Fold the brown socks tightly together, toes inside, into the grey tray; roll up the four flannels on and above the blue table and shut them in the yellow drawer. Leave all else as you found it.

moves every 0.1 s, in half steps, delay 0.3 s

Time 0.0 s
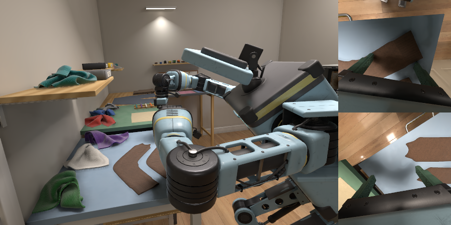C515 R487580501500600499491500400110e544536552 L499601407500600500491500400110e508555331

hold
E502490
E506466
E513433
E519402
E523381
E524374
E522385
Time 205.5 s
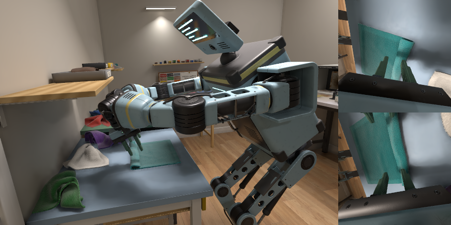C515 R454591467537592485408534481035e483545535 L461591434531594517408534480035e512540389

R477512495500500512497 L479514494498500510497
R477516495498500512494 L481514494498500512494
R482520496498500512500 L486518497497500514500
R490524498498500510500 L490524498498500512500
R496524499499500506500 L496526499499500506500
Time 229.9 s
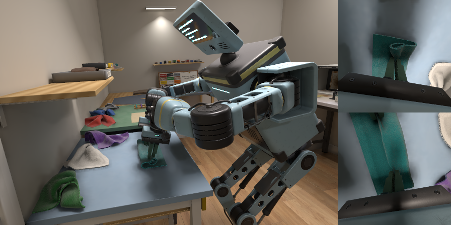C515 R467600470480594473405474481004e488552562 L475599437473596504405474480006e524541365

hold
hold
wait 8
R500496500499500504500 L500498500500500502500
R498492500498500508500 L498494500498500508500
R496488499497498514500 L494492499499500514500
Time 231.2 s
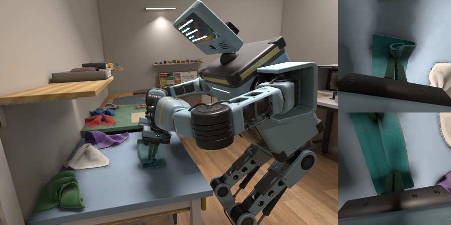C515 R467600470480594473405474481004e488552562 L475600437472596504406474480005e524542365

R496486497496498518500 L490488500498502518500
R495488497496500520500 L488490500496500518500
R492494498496500520500 L486492497496500520500
R490498498496500520500 L484496497496500520500
R484498497496500522500 L484498497496500520500
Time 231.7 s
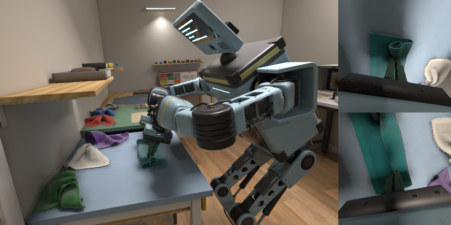C515 R466597470470591471409464481004e489552563 L474597437462593503409464481005e525541364

R480498496496500522500 L480500496496500520500
R478500496496500520500 L478500496496500520500
R480500496497500514500 L482500496497500516500
R486500497498500510500 L488502498498500510500
L494502499499500506500e500498498
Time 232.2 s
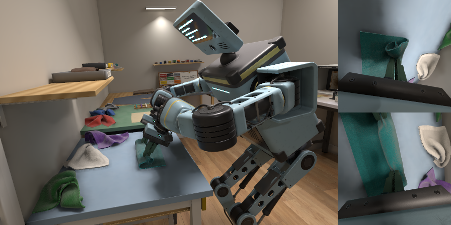C515 R462596469452582467418445483003e490554564 L468597436445584500418446483005e525543364

R498500500 Le500496498
hold
hold
R496502499 L496500499
R490502498 L490500498
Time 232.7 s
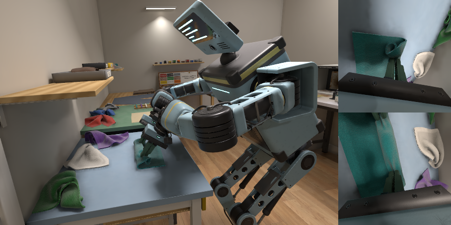C515 R460596468449579466421442483003e490554565 L467597435441581499420442484005e525543364

R486500497 L484500497
R482500496 L482500496
R480500496500500502500 L481500494
R480502496 L480500496
R484500497 L484498497500500502500
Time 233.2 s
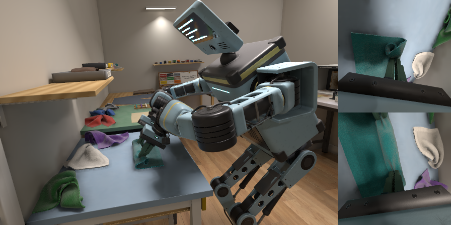C515 R458597468449579467420442483003e490554564 L464597435441581499420442483005e525543364

R488500498 L488498498
R494500499
hold
hold
R502496502498500502500 L502496500500500502500
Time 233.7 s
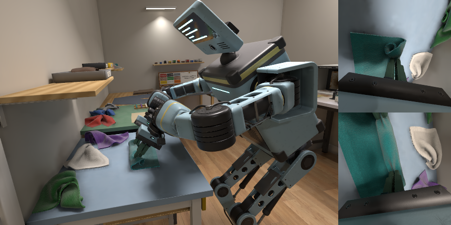C515 R453597467449579467421441483003e489554563 L460597434441581499421441484005e524542365

R505490503497500504500 L506492501499500504500
R508484502498500508500 L508484502498498508500
R508480502498500510500 L510480502498498510500
R510476502498500510500e498488508 L510476502498500510500
R507476504498500510500 L508476502498500510500e501488496
R508474502498500512500 L506474501498500512500e500486498
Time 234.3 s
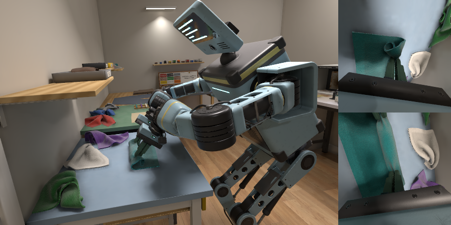C515 R455594467446576465423438484003e490554564 L462594434438578498423438483005e525542364

R506476501497500514500 L506478501497500514500
R498490500498500512500 L498492500498500512500
R490508498498500508500 L490506498496500507500
R484516497 L484514497
R482516496500500502500 L482518496500500502500
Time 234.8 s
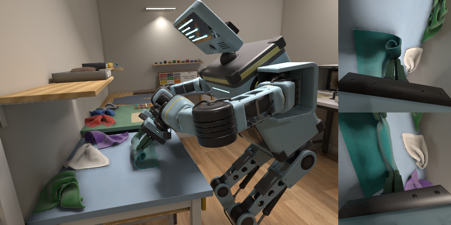C515 R457588468439570464429431485003e490551566 L464588435431572496429431485005e525540364

R482516496 L482518496
R482518496500500502500 L482516496500500502500
R482516496 L482516496500500502500
R480516496 L480516496
R481514494 L480514496
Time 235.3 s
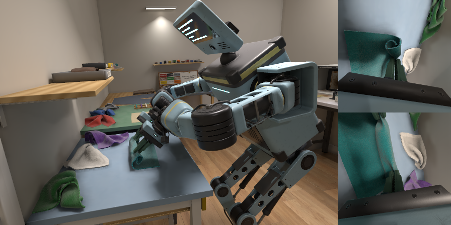C515 R453591467436568463432428486003e490554565 L460592434428570495432429486005e525542364

R480512496 L480512496
R482508496 L484510497
R488506498 L488506498
R494504499
L498502498
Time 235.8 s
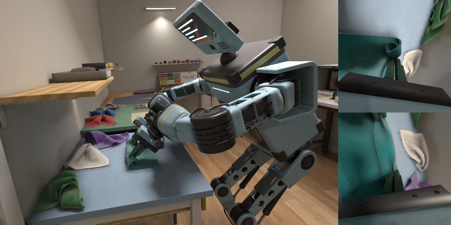C515 R447596466436567463432428486003e490556563 L454596433428569495432428486005e524545366

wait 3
L500500500
hold
R500498500 L500498500
R502494500 L500494500
R504488501 L502490500
R508484502 L508484502
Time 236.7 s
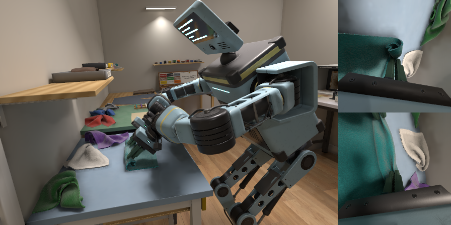C515 R446597466436567463432428486003e490556563 L453597432428569495432428486005e524545366

R511482504502500500500 L512482502e498484498
R517488506 L517486506
R522496504 L521494506
R522500504 L523500505
R524502503 L522504504
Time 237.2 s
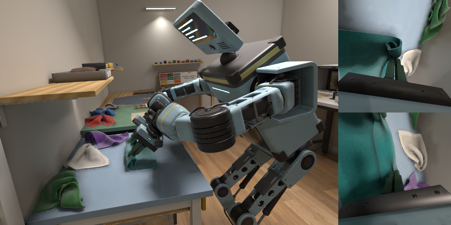C515 R448593466436568463432428486003e490555564 L455594433428569495432428486005e524543365

R522508504 L520508504
R516514503 L518514504
R510514502 L512514502
R506512501 L504512501
R502508500 L502506500
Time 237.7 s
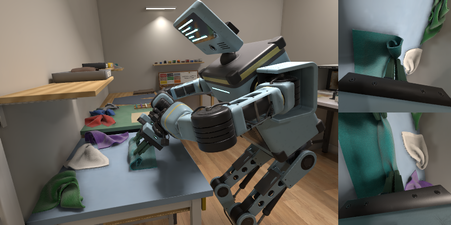C515 R454594467436568464432428486003e491556565 L461594434428569495432428486005e525544364

hold
L500500500
hold
R500498500500500500509 L500500500500500502507
hold
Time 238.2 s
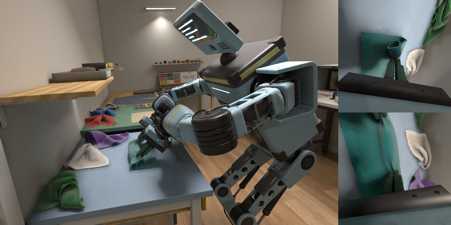C515 R455596468436568464432428485003e491557565 L462596434428569495432428486005e525545364

R500498500500500500510 L500500500500500500510
R500500500500502500505 L500500500500500500504
R500498500e496494497 L500498500500500500497
Re496490499
R502496500500500500509 L500496500500502500506
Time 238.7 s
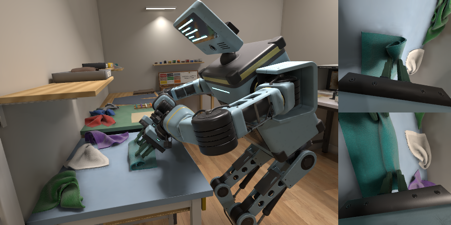C515 R455596468436568464432428486014e491557565 L462596434428569495432428486015e525545364

R508492502501500496500 L508492502501502496500
R514486503502500492507 L514486503502500492504
R516482503502500492500 L516480503502500490500
R514480503502500490500 L514478503502500488500
R508482502504500480500 L508482502504500480500
